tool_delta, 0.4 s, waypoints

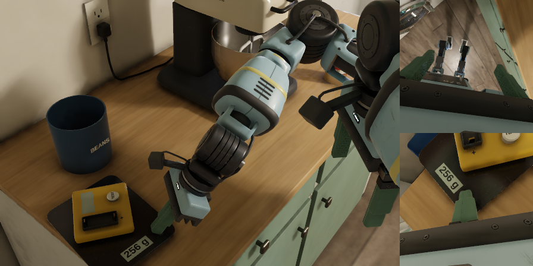R -80 689 533, -56 82 -14, -25 0 97, 0. L 200 420 397, 0 100 0, -9 0 100, 110. Camera 723, 0 65 76, 100 0 0

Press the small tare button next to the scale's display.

R509500488500500500500 L500500500
